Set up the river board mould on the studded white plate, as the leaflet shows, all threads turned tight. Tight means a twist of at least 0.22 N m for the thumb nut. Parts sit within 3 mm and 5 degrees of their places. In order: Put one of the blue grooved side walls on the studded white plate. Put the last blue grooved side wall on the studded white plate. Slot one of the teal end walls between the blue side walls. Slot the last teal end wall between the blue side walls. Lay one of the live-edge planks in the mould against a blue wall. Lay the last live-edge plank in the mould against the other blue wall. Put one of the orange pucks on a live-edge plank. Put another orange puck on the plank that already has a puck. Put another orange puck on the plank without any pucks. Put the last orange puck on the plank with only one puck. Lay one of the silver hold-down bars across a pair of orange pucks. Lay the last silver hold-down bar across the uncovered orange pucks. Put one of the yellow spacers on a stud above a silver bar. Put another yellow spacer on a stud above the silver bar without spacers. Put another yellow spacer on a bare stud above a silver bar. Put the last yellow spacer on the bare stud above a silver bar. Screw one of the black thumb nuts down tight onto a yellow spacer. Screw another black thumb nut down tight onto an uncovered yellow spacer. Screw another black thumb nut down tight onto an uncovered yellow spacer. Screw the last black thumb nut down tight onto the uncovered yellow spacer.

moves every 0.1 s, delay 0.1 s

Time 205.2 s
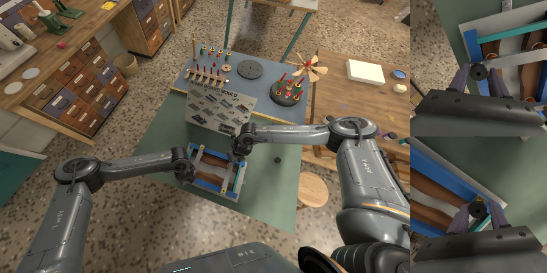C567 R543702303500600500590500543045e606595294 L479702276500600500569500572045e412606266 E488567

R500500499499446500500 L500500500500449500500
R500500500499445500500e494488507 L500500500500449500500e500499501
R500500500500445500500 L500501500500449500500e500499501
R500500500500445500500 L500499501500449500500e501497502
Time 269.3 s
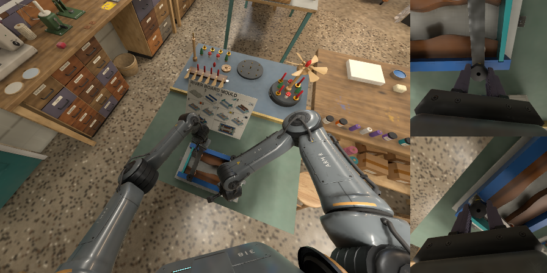C567 R527702258500600500441500580034e579600301 L496702320500600500415500553034e447618267 E488567

R499500501500555500500 L500500501500540500500
R499500501500555501500 L500500501500548500500
R499500501500554501500e508509494 L500500501500550500500
R499500501500554500500 L500500501500550500500e497489507
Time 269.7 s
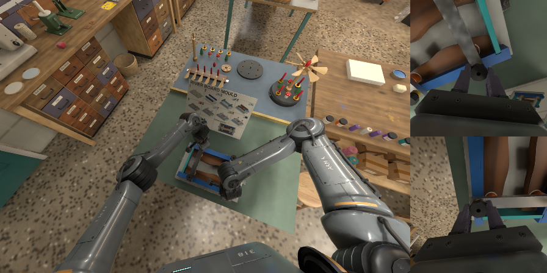C567 R527702258500600500530500595034e584606298 L496702320500600500451500587034e447616269 E488567

R499500502500555500500 L500500501500550500500
R499500502500555500500 L500500501500550500500
R500500502501555500500e503503497 L500500501500550500500
R500500502501555500500e500498501 L500500501500550500500
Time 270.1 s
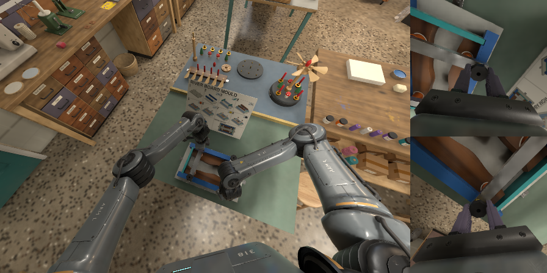C567 R527702258500600500591500542034e587610295 L496702320500600500525500597034e446611272 E488567

R500499502501555500500e500500500 L500500501500550500500
R500499502501555500500e499498502 L500500501500549500500
R500499502500555500500 L500500501501549500500
R501499502500554500500e500499500 L500499501501549500500
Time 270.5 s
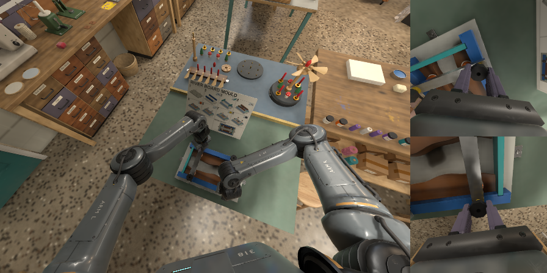C567 R526702258500600500592500460034e587610295 L496702320500600499585500553034e447607274 E488567

R501499502500554500500e498496502 L500499501500549500500
R501499502500555500500 L500499501500550500500
R501499502500555500500e500499500 L500499501500550500500
R501499501500554499500e498498502 L500499501500549500500
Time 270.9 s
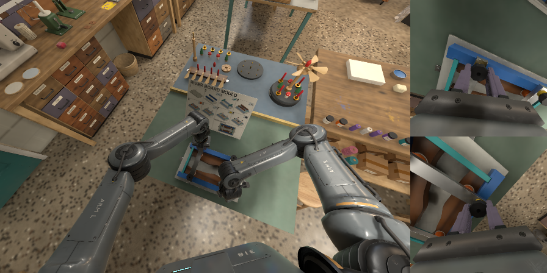C567 R526702258500600500542500409034e587610294 L496702320500600500599500489034e447602276 E488567

R501499501500555499500e500501500 L500499500500548500500
R501499501500555500500e499498501 L500499500500541500500
R501499501500551500511 L500499501500534500500
R501499501500535500500 L500499501500531500500
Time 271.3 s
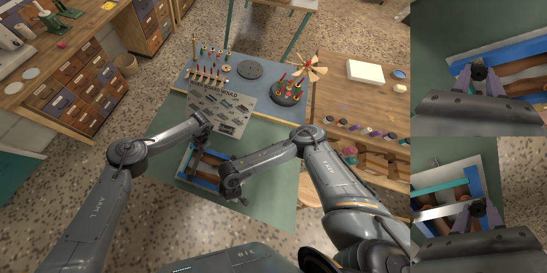C567 R526702258500600500460500408034e587610295 L496702320500600500567500426034e448598278 E488567

R501499501500516500500 L500499500500528500500
R501499500500506500500e499498502 L500499501500518500500
L500499501500508500490
L500499501500503500490
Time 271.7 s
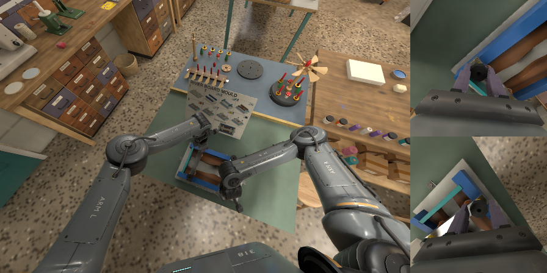C567 R527702259500600500424500435045e588611294 L496702320500600500530500405036e448595279 E488567

L500499501500501500490
hold
hold
R500500501
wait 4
R500500501
hold
hold
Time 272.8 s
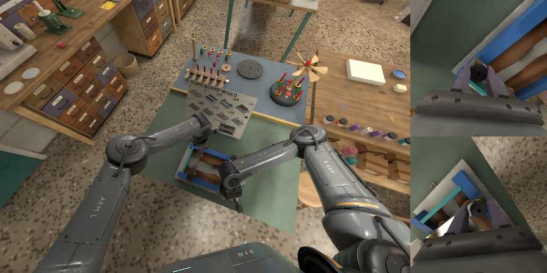C567 R527702259500600500424500435045e587610294 L496702320500600499529500404036e449595279 E488567

R500500501500476500500
R500500501500453500500
R500500501500446500500e491489507
R500499500500446500500
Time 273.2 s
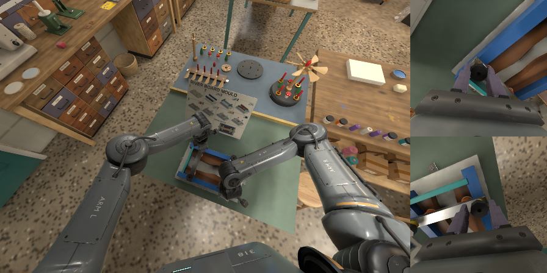C567 R527702259500600500461500408045e587609295 L496702320500600499529500404036e449595279 E488567

R500499501500446500500
R500500500500445500500e490489507
R500500500500445500500
R500500501500446500500
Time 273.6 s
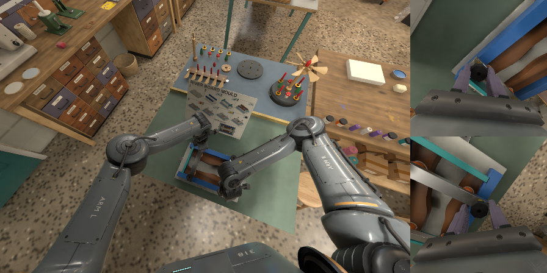C567 R527702259500600500543500409045e583604299 L496702320500600499529500404036e449595279 E488567

R500500501500446500500e488487507
R500500501500445500500
R500499500500445500500
R500500500500446500500e494494503
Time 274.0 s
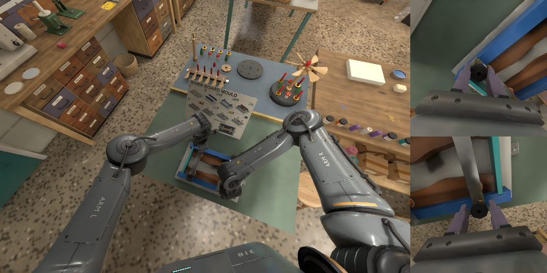C567 R526702259500600500596500471045e578599302 L496702320500600499529500404036e449595279 E488567

R500500501500446500500e497497501
R500500501500445500500
R500500501500445500500e500500500
R500500500500445500500e502503499
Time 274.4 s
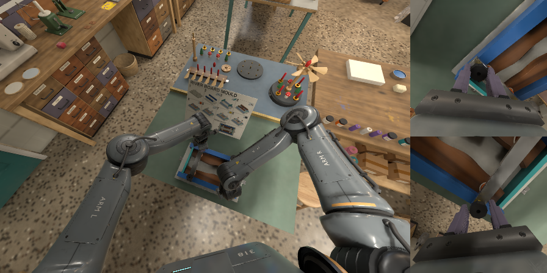C567 R526702259500600500591500542045e575596303 L496702320500600499529500404036e449595279 E488567

R501500500500446500500e503503499
R500499501500446500500e501499501
R500500500500446500500e502501500
R499500500500445500500
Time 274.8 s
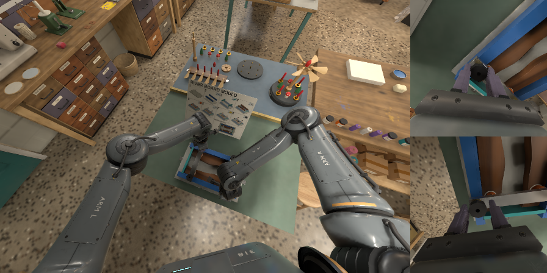C567 R527702259500600500520500598045e575597303 L496702320500600499529500404036e449595279 E488567

R500500500500445500500e500500500
R500499501500445500500
R501500501500446500500e504502499
R499500502500445500500 L500499501501502500500
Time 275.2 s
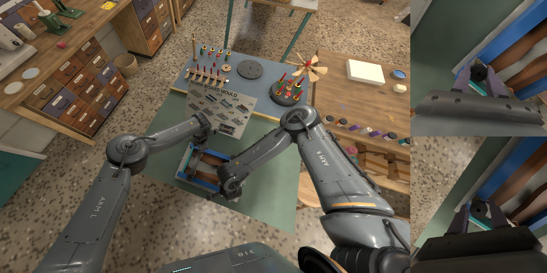C567 R527702259500600500440500580045e575596303 L496702320500600499529500404036e449595279 E488567

R501500500500445500500 L500499501501506500500
R500500501500449500460 L500500501500510499500
R500500500500465500460 L500500500500512500500
R499500500500482500460 L499500500500512500500
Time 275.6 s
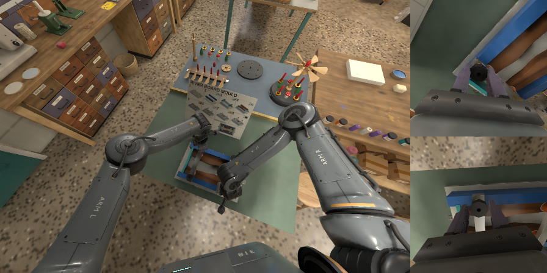C567 R527702259500600500402500522045e572593304 L496702320500600500522500403036e448594279 E488567

L500500501500508500500
R500500501500499500500 L499500500500504500500
R500500501500500500465
hold
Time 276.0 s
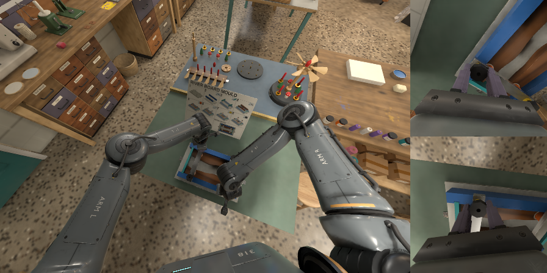C567 R526702259500600500400500505035e571592304 L496702320500600500512500401037e449593279 E488567

hold
hold
L500499500500501500510
L500499500500501500509
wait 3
L500500501
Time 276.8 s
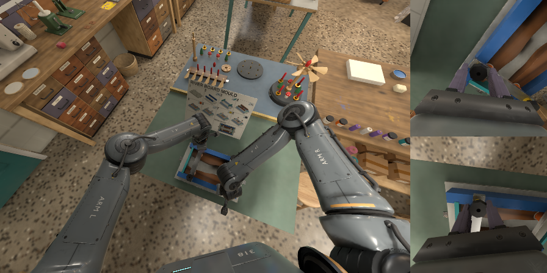C567 R526702259500600500400500506034e571592304 L496702320500600500511500401046e448593279 E488567

R500500501500512500500 L500497501
R500500501500534500500 L500491500
R500500501500550500500 L493485503
R500500501500554500500 L482482508
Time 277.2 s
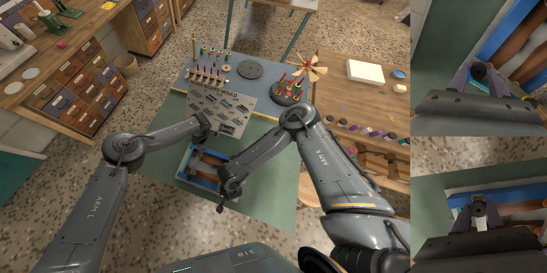C567 R527702259500600500408500539034e573594304 L496699320501600500511500401046e448592280 E488567

R500500501500554500500 L469484513
R500500501500555500500 L461492517
R499500501500555500500 L457498519
R499500501500555500500 L455499519
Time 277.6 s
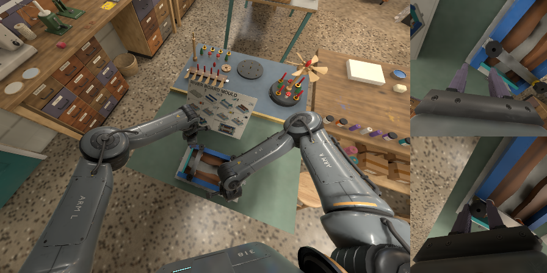C567 R527702258500600500467500594034e579600301 L481694326501600500511500401046e438587280 E488567

R499500502500555500500 L457499518
R499500502500555500500 L460500517
R499500502500554501500e509508494 L468500513
R499500502500555501500 L479501509
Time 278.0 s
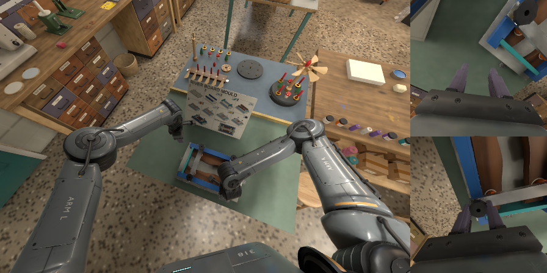C567 R527702258500600500548500588034e584606298 L463694333501600500511500401046e431586280 E488567

R499500502500555500500 L490501506
R500500503500555500500
R500500503501555500500e503502499
R500500503501555500500e500498501 L500500501
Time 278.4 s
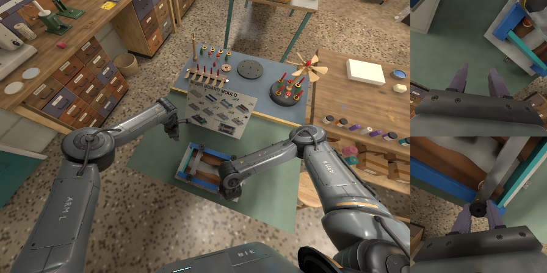C567 R527702258500600499597500523034e587610295 L459694335501600500511500401046e430586279 E488567

R500500503501555500500e500498501
R500500503501555500500e499497502
R501500503501554500500
R501500503501554500500e500499501
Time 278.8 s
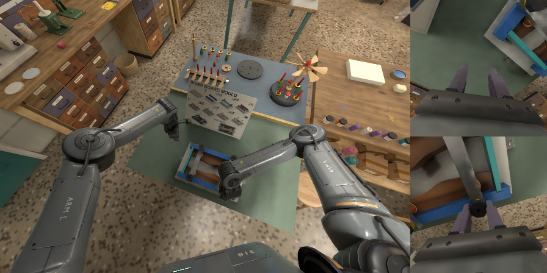C567 R526702258500600499582500443034e587610295 L459695335501600500511500401046e430586279 E488567

R501500503501555500500e498498502
R501499503500555499500
R501499502500555499500e499499501
R501499502500554500500e498496502
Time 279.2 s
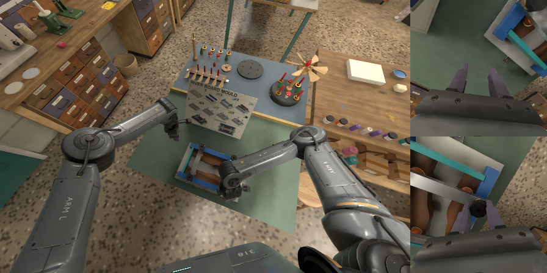C567 R526702258500600500512500401034e588611294 L459695335500600500511500401046e430586279 E488567

R501499502500554500500e499499500
R501499502500555499500e499499501
R501499502500544499511
R501499501500525500500
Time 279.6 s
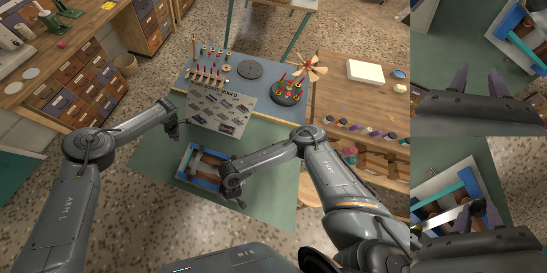C567 R526702259500600500437500423034e587610295 L459695335501600500511500401046e430586279 E488567

R501499501500510500500
hold
hold
hold
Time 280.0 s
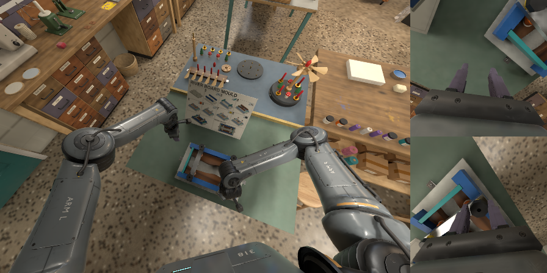C567 R527702259500600500425500433045e588611294 L459695335501600500511500401046e430586279 E488567

hold
hold
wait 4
R500500499
Re496498502
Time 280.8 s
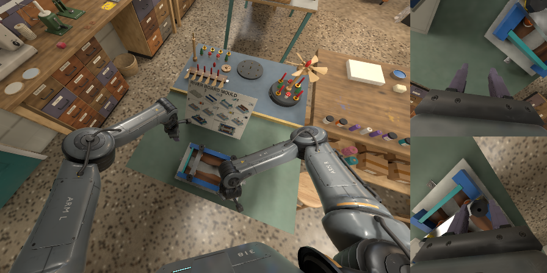C567 R526702259500600500426500433045e588611294 L459695335501600500511500401046e430586279 E488567

hold
hold
hold
R500500500500479500500
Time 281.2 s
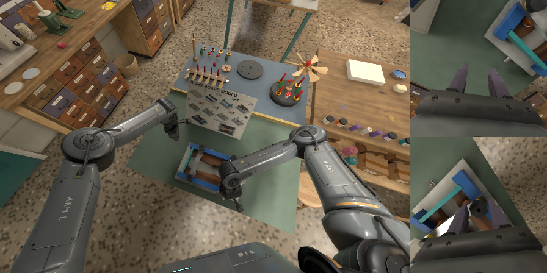C567 R526702258500600500426500433045e587610294 L459694335501600500511500401046e429586279 E488567

R500500500500457500500
R500500500500449500500e492490507
R500500500500449500500
R500500501500449500500
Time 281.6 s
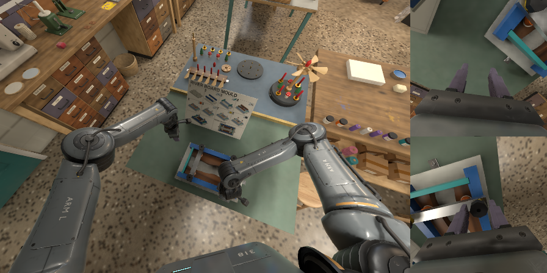C567 R526702258500600500459500409045e585608296 L459694335501600500511500401046e429586279 E488567

R500500500500449500500e491489507
R500500500500449500500
R500500500500449500500
R500500500500449500500e490488507
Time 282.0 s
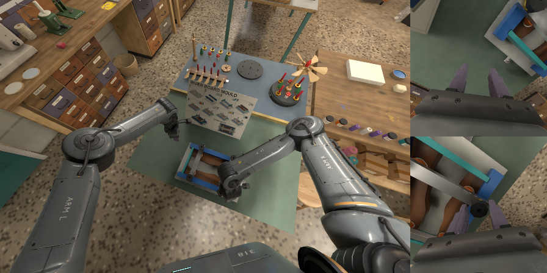C567 R526702259500600500536500407045e581603299 L459695335501600500511500401046e430586279 E488567

R500500500500449500500
R500500500500449500500
R501500500500449500500e489488506
R500499500500449500500e496496502
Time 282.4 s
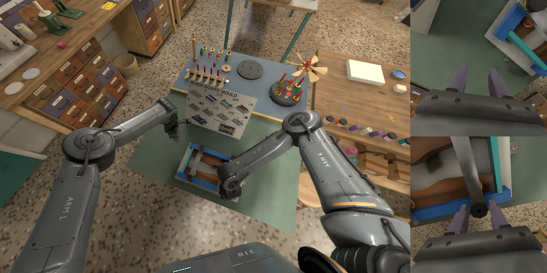C567 R526702259500600500591500459045e577599302 L459695335501600500511500401046e430586279 E488567

R499499500500449500500
R500500499500450500500e500500500
R500500501500449500500e502500500
R501500500500449500500e503502499
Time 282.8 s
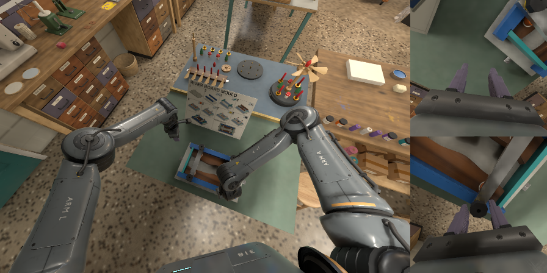C567 R526702259500600500593500536045e575597303 L459695335501600500511500401046e430586279 E488567

R500500500500449500500e502501500
R500500500500449500500
R499500500500449500500e501500500
R500500500500449500500
